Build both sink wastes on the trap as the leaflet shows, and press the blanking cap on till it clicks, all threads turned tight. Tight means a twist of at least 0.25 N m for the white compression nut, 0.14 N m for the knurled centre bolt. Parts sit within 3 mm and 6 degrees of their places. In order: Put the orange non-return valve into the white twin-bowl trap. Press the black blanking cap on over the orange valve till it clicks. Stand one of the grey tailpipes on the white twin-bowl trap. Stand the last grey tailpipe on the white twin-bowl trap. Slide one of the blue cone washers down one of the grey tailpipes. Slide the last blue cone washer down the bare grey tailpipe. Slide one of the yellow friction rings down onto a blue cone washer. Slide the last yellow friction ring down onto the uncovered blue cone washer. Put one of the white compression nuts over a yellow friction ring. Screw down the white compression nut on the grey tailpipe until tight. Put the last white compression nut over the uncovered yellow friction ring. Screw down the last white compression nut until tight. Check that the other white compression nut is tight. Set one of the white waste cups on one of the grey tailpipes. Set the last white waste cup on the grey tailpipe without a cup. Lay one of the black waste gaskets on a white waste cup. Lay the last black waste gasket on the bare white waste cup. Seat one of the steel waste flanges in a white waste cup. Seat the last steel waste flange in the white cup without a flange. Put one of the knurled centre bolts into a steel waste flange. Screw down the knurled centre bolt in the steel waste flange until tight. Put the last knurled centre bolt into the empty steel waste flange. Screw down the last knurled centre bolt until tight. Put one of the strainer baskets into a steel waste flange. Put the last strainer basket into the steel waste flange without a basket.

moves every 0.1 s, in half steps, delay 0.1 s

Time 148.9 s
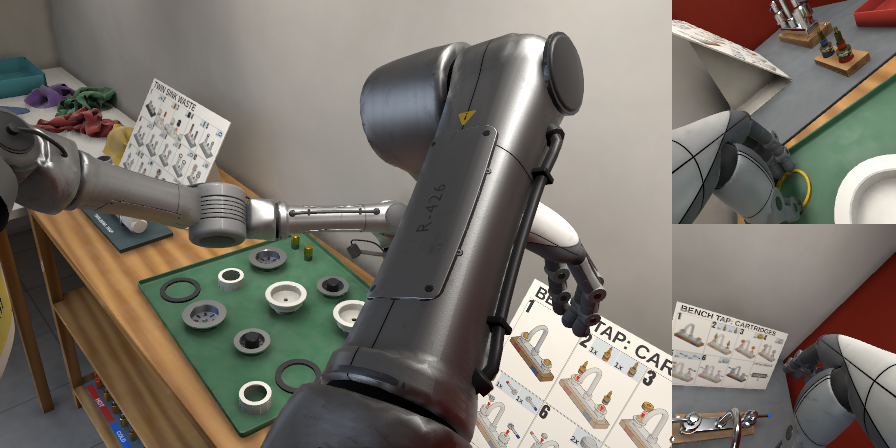C531 R543587362500600500599500512104t509490633i525612635m507613635r489613631e488566283 L547703490501600499443501582029t515473635i526429635m507426636r489457571e453637488

Li500505500
Lt500496499i500501499m500503499
Lt501491498i499503499m500505499r500500498
Lt501487497i499504498m500506498r500500497
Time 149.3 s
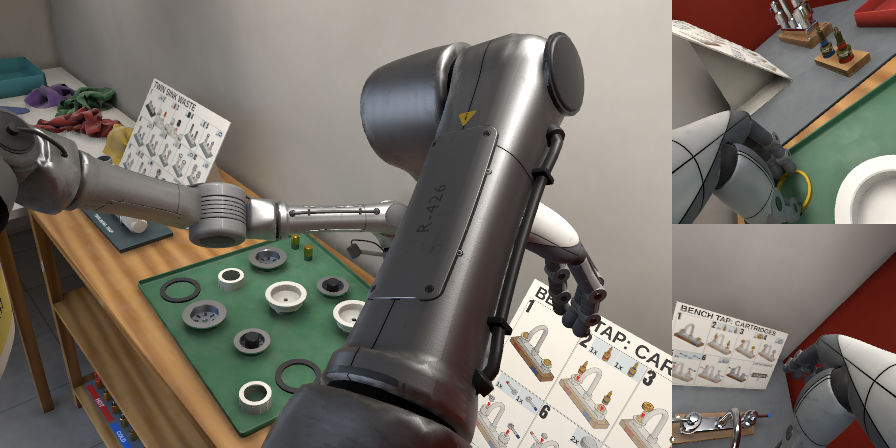C531 R543587362500600500599500512104t509490633i525612635m507613635r489613631e488566283 L547703490501600499443501582028t515473634i526431635m507427635r489457571e453637488

Lt501488497r500500497
Lt501488498r500500497
Lt501488497r500500497
hold
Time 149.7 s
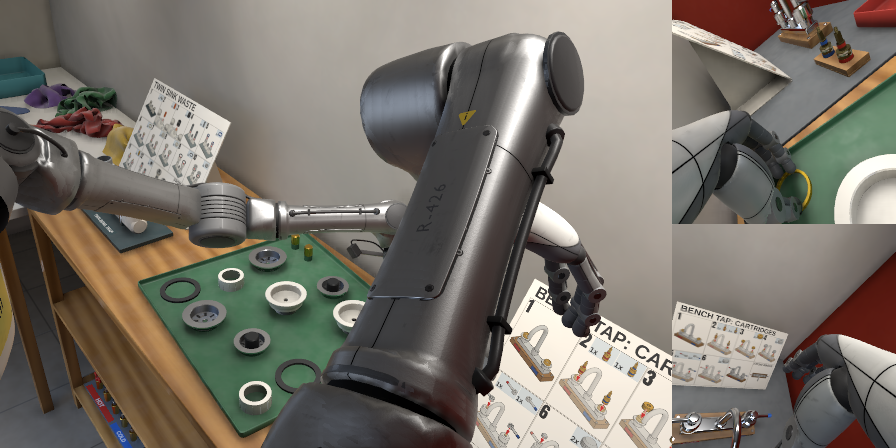C531 R543587362500600500599500512104t509490633i525612635m507613635r489613631e488566283 L547703490501600499443501582028t515473634i526431635m507426636r489456567e453637488

Lt501488497r500500497
hold
L496488500t501488497r500499497
L496472500
L495450502t501489498i499504499m500506498r500499498
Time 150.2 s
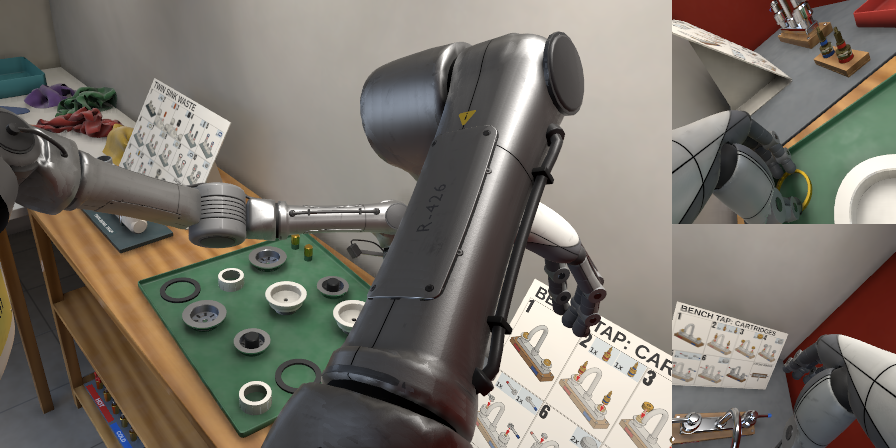C531 R543587362500600500599500512104t509490633i525612635m507613635r489613631e488566283 L547703490501600499443501582028t515473634i526431635m507426636r489456564e453637488

L488436505500496500500t501491498i499503499m500505498r500499498
L475428525499488502500t501491498r500498499
L460428549499480502500t501490498i499504499
L443444567498474499500t501489498m500505499r500499500
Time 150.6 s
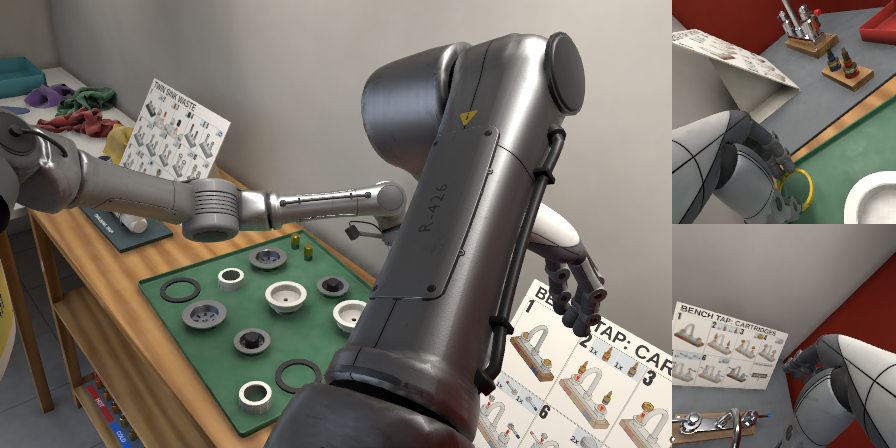C531 R543587362500600500599500512104t509490633i525612635m507613635r489613631e488566283 L545691493500600500440500580028t515472634i525430635m507427635r489454561e447638494

L433460577498468499500t501488498i500505499
L426470580497464501500t501489498r500500499
L425470580499462502500t501489497m499506498
L421470578500462500500t501489497
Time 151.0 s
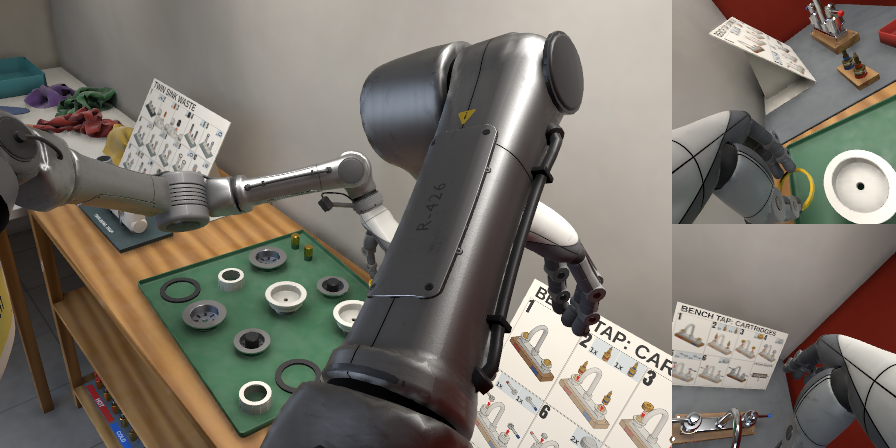C531 R543587363500600500599500512104t509490633i525612635m507613635r489613631e488566283 L532682508501600499424501565027t515471635i526430635m507427636r489454561e430641506

L421470573500464500500
L419470569499464502500
L418470567499464502500
L419470565500464500500
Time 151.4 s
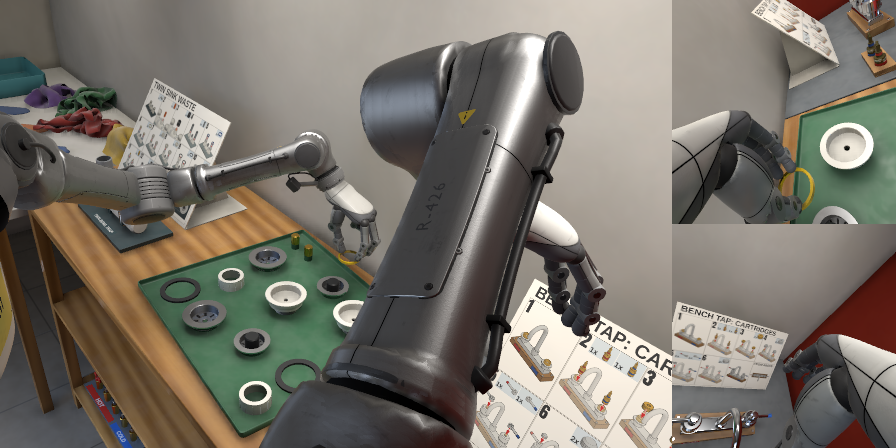C531 R543587363500600500599500512104t509490633i525612635m507613635r489613631e488566283 L516676524501600499409501542027t515471634i526430636m506427636r489454560e411642514

L419472561500464500500
L416472557499464502500
R497498496 L416470554499464502500
L417470552502462501500e435502503
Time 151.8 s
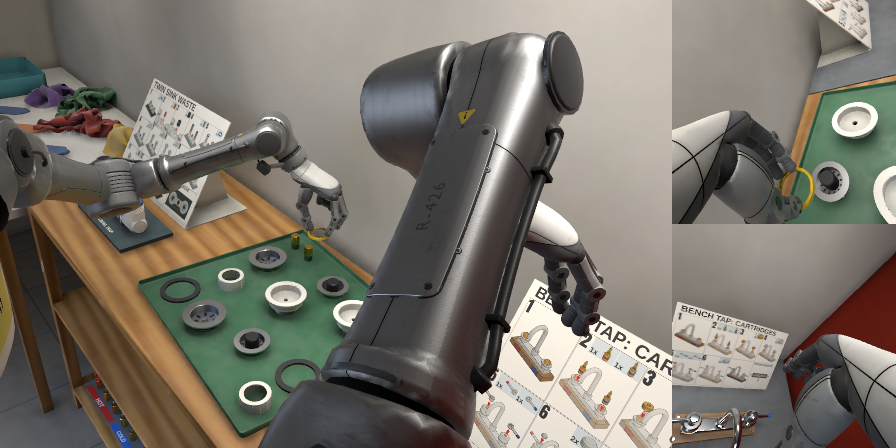C531 R543587363500600500599500512104t509490633i525612635m507613635r489613631e488566283 L499670537501600499401501517027t515471634i526430636m506427636r489454560e393642518

L418470551502464501500e439504499
L417470548499464502500
L418470546499464502500
L416470545501464503500
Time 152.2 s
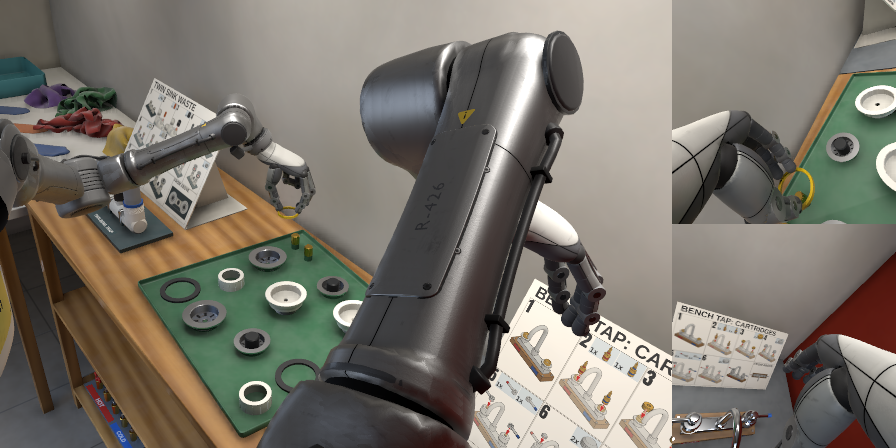C531 R543587363500600500599500512104t509490633i525612635m507613635r489613631e488566283 L482664548502600499400502490027t515471634i526430636m506427636r489454560e378642519

L415470542501464503500
L414470540500464500500
L414472540500464500500
L415472538501462503500
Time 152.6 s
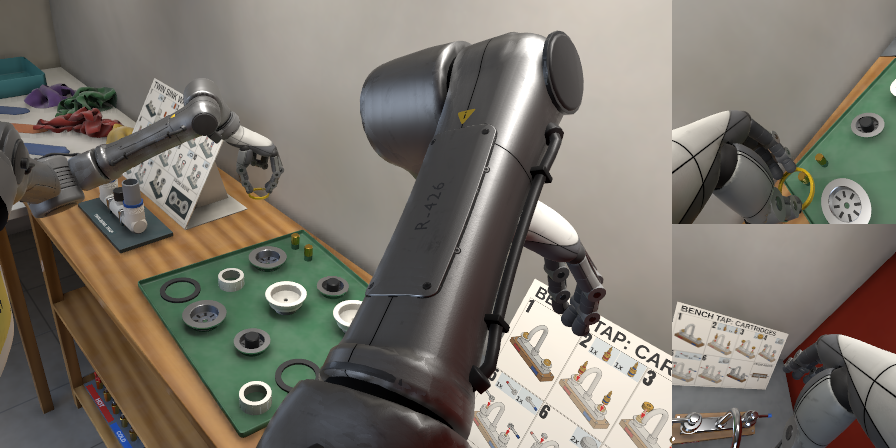C531 R543587363500600500599500512104t509490633i525612635m507613635r489613631e489566283 L464657558502600500407502464027t515471634i526430636m506427636r489454560e366642517

L415474535501462503500
L415476535499464502500
L413480534499464502500
L412488532499464502500
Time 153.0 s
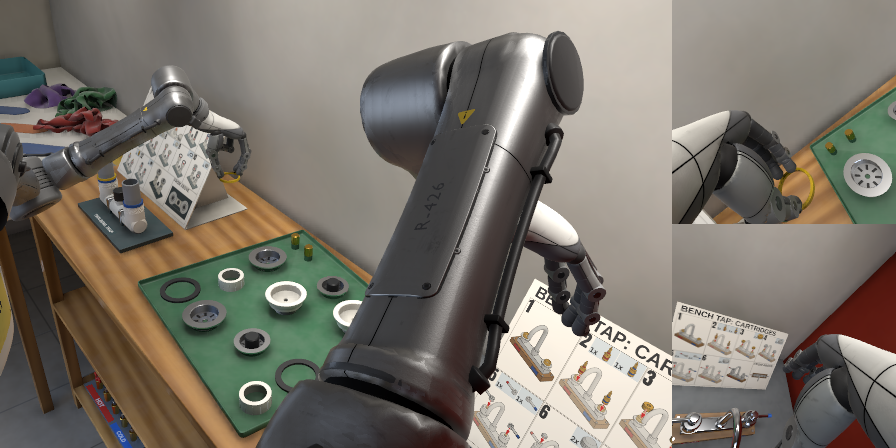C531 R543587363500600500599500512104t509490633i525612635m507613635r489613631e489567283 L446652566502600500420501441027t515471634i526430636m506427636r489454560e356642515

L413496530501464503500
L412504527501464503500
L411510524499462502500
L410516523499462502500
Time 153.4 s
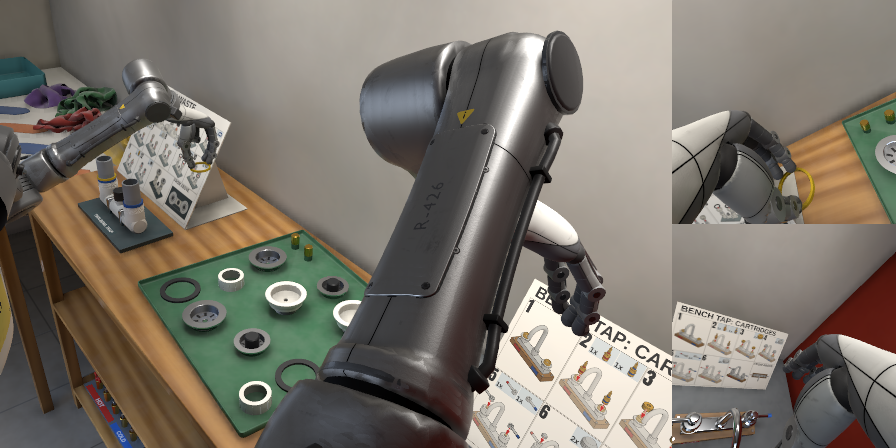C531 R543586363500600500599500512104t509490633i525612635m507613635r489613631e489567283 L428651573501600500438501422027t515471634i526430636m506427636r489454560e348643510

L410518523499464502500
L409518521501464503500
L406520517501464503500
L408520514500464500500
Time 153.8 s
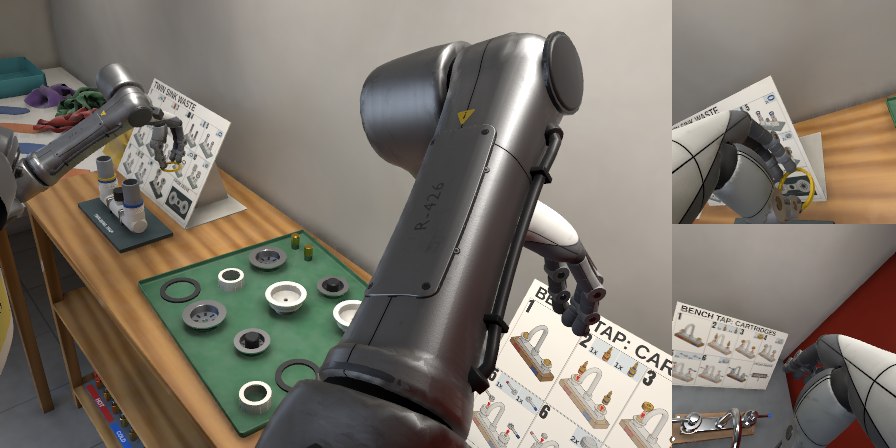C531 R543587363500600500599500512104t509490633i525612635m507613635r489613631e489567283 L409654578501600500461501408027t515471634i526430636m506427636r489454560e341646504

L412520511500464500500
L424520509499470502500
L437520507499476502500
L460522503501484503500
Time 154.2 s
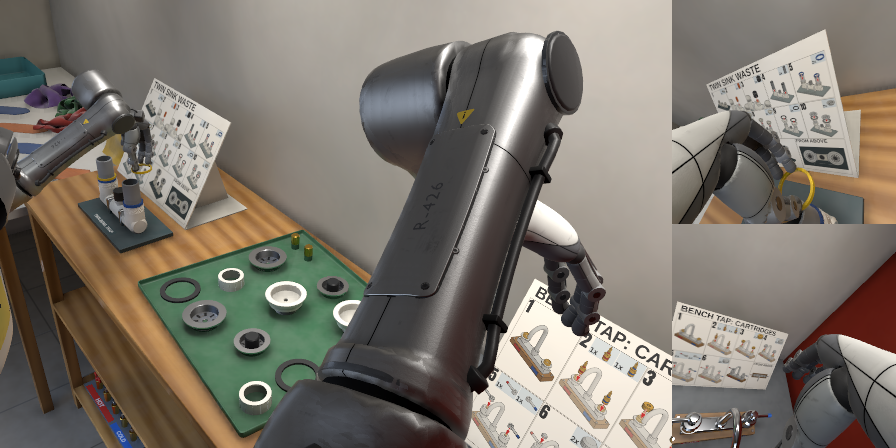C531 R543586363500600500599500512104t509490633i525612635m507613635r489613631e489567283 L392658581501600501485501401027t515471634i526430636m506427636r489454560e336649498

L478522499501492503500
L490514497
hold
L499500497500500500500
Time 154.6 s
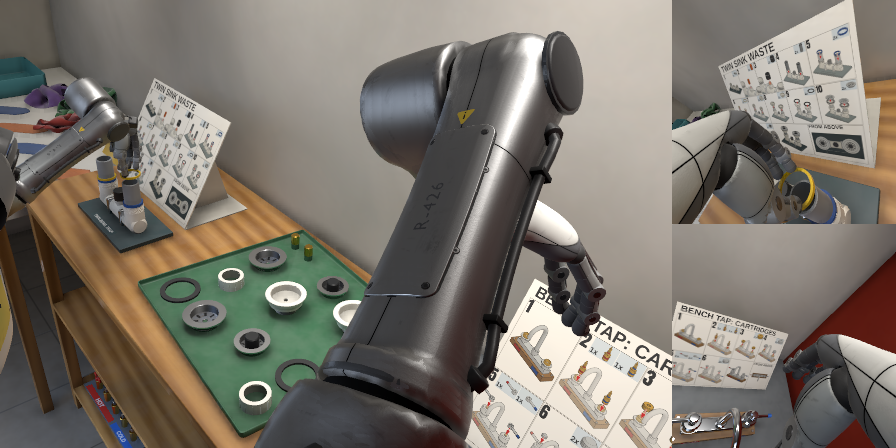C531 R543587363500600500599500512104t509490633i525612635m507613635r489613631e489567283 L386662582500600501492501400027t515471634i526430636m506427636r489454560e334651495

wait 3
L497498496
L496502495
L494506494
L496508495
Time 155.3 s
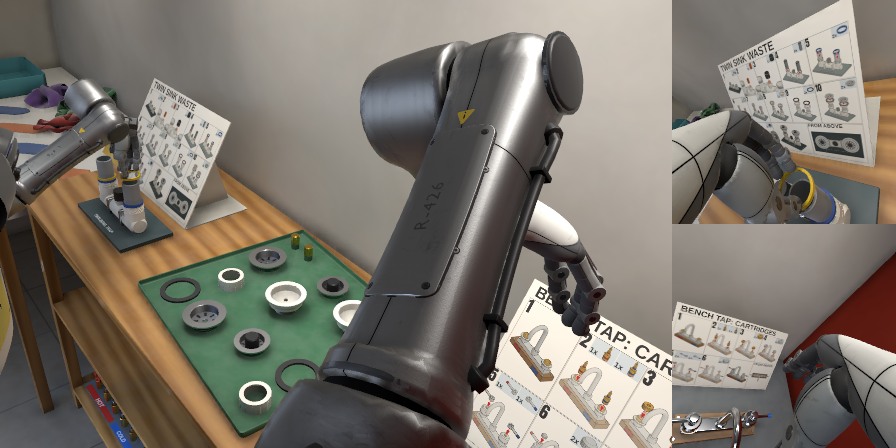C531 R543587363500600500599500512104t509490633i525612635m507613635r489613631e489567283 L386663582500600501492501400027t515471634i526430636m506427636r489454560e334652494

L497508496
L499508497
L499508497
L496508498
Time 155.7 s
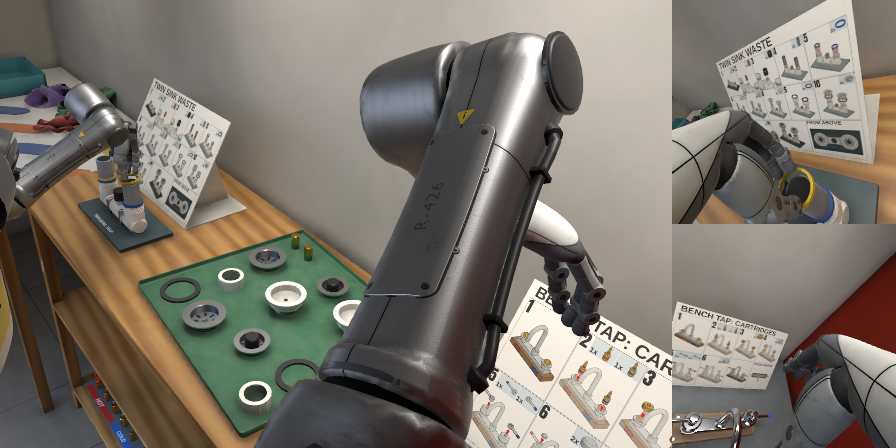C531 R543587363500600500599500512104t509490633i525612635m507613635r489613631e489567283 L385665582500600501492501400027t515471634i526430636m506427636r489454560e334653493

L496510498
L497510496
L499506497
hold
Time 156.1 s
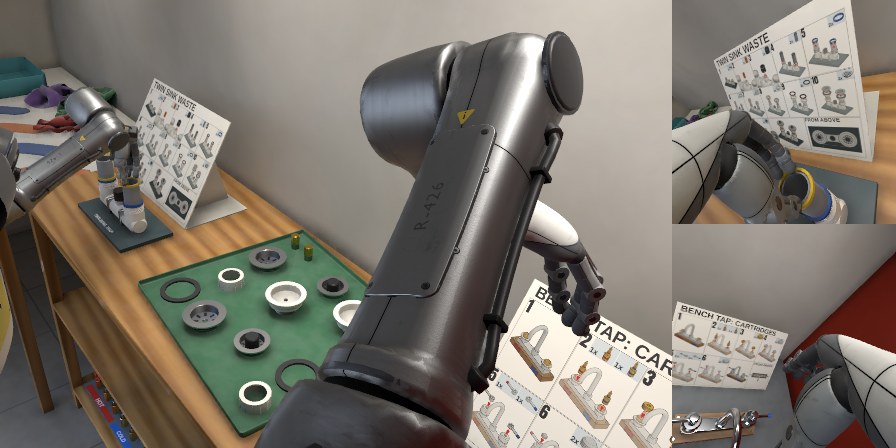C531 R543587363500600500599500512104t509490633i525612635m507613635r489613631e489567283 L385667581500600501492501400027t515471634i526430636m506427636r489454560e334654492

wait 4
L498500499
hold
hold
Lt501489498
Lt500494498i499501499m500502498r500501502
Lt499503500i499493500m501495500r500501506
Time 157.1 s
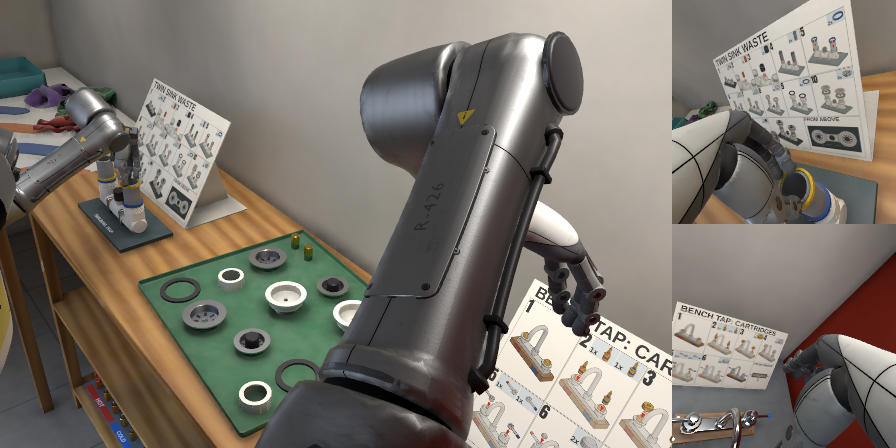C531 R543587362500600500599500512104t509490633i525612635m507613635r489613631e489567283 L385668582500600501492501400027t515471634i526430636m506427636r489454560e334654492

Lt499509500i500488500m501491500r500504508
L499500497t498510500i500489500m500491500r500503508
Lt498510500m500494500r500501506
Lt499505500m500498500
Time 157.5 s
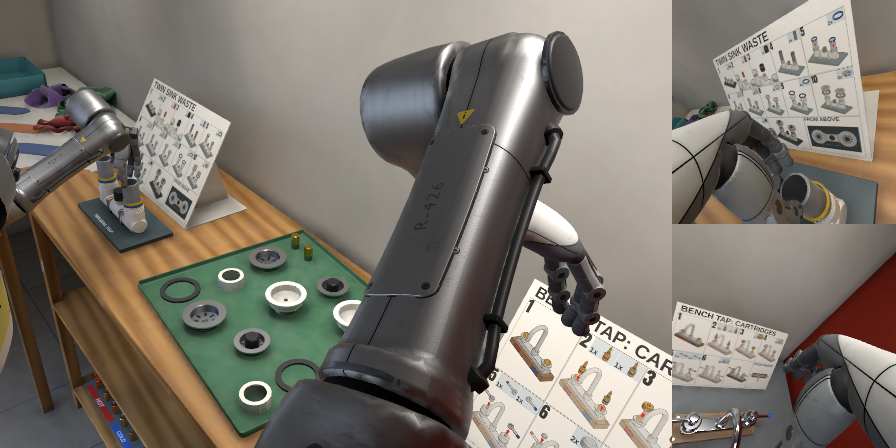C531 R543587363500600500599500512104t509490633i525612635m507613635r489613631e489567283 L385668582500600500492500400042t514478634i526420635m507420635r489457568e334654492

Lt500501500
Lt500499500
Lt500498500
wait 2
L498486499
L502474496t500502500i500498500m500498500
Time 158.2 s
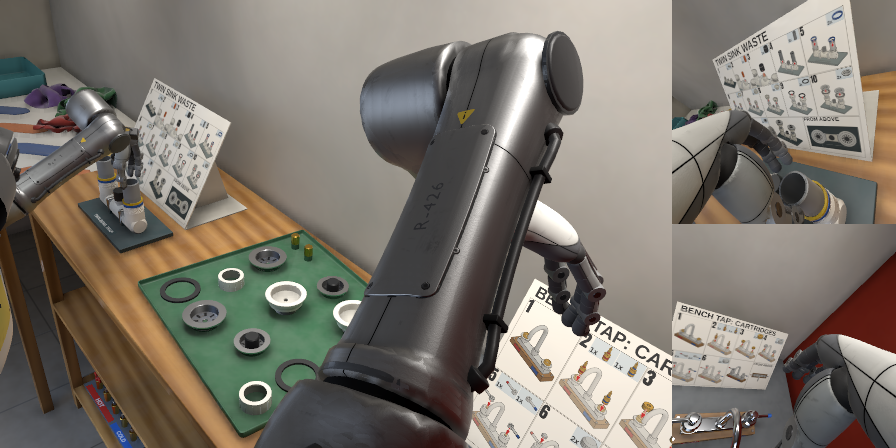C531 R543587363500600500599500512104t509490633i525612635m507613635r489613631e489567283 L385668582500600501492501400047t513481634i526418635m507417635r489457572e334654492

L519468490500506500500t499505500i500494500m500495500
L539470483500512500500t499508500i500491500m500491500
L564476471500520500500t499508500i500492500
L580484462500524500500m500495500
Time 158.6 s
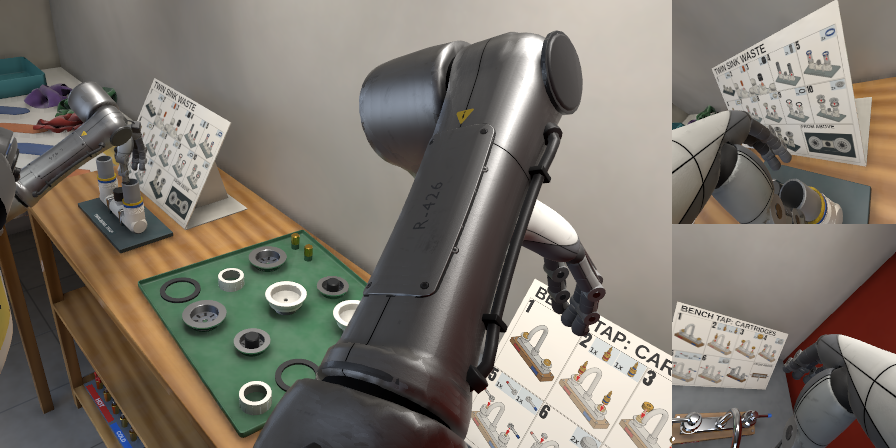C531 R543586363500600500599500512104t509490633i525612635m507613635r489613631e489567283 L390663580500600501488501401057t513485634i526412635m507413635r489457572e335652494

L591492454498528499500
L596498450498530499500
L593504446498532499500
L589506442501532498500
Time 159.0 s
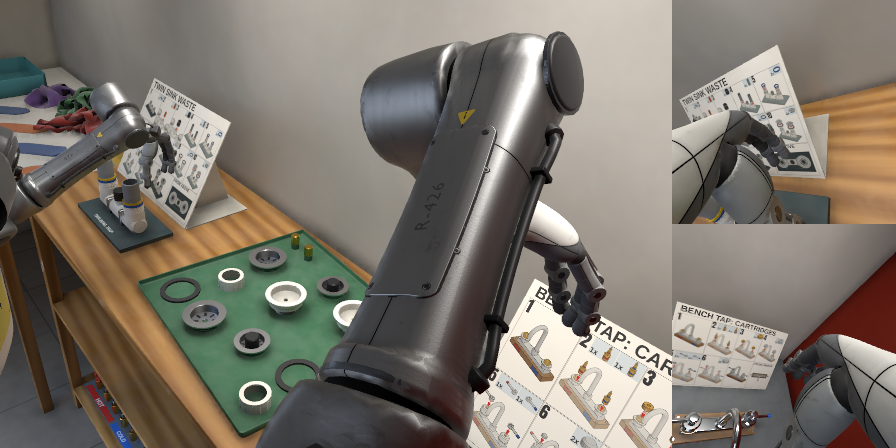C531 R543587363500600500599500512104t509490633i525612635m507613635r489613631e489567283 L408661571500600500470500405066t512490634i526408635m507408635r489457572e341653498

L585510437499532497500
L585518432498532499500
L579530431498532499500
L572540430498530499500
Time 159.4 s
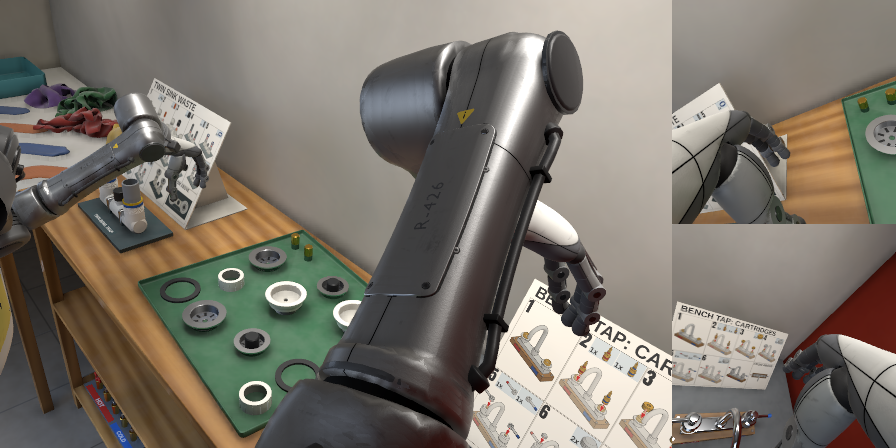C531 R543586363500600500599500512104t509490633i525612635m507613635r489613631e489566283 L427664559500600500449500414066t512490634i526408635m507408635r489457572e347655499

L566548429499530497500
L561552431499530497500
L556556431498528499500
L548558433498526499500
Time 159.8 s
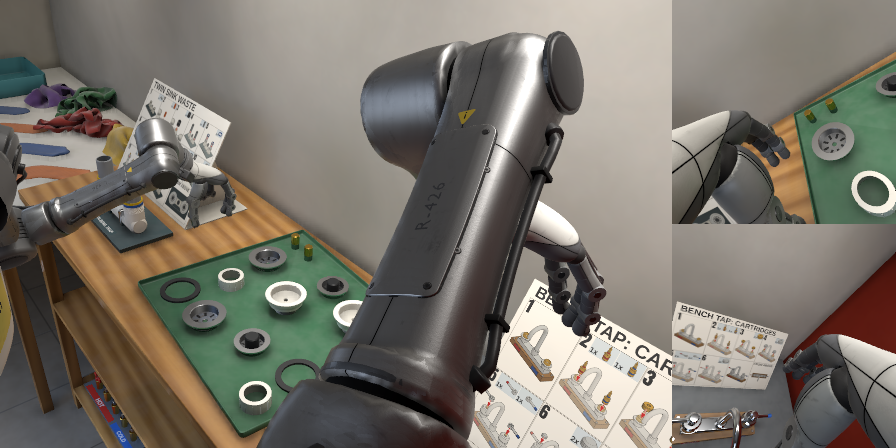C531 R543587363500600500599500512104t509490633i525612635m507613635r489613631e489566283 L442674545500600500431500427067t512490634i526408635m507408635r489457572e350660495

L539550441499522497500
L530544453499520497500
L519534469
L506528485500506500500
